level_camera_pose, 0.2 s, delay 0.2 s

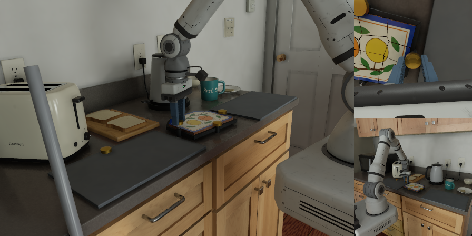R -8 295 869, 0 100 0, -48 0 -87, 30. Base. Camera 351, -1 32 95, 100 4 0
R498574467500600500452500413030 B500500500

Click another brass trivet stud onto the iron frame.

R498576467500600500452500413019
